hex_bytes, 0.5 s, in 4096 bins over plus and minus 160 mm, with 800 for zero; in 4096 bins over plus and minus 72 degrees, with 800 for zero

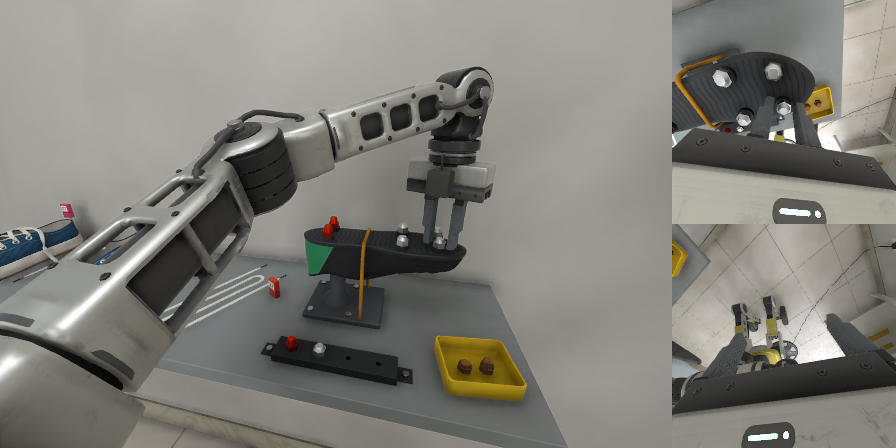R 371 12 -41, 0 100 0, 81 0 -59, 110. L 167 183 416, 0 100 0, 76 0 -64, 27. Base. Head 36 21. Camera 355, 0 36 93, 100 0 0

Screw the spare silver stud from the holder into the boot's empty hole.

80080080080080080000075B8464DC8017FE820151800800800800800
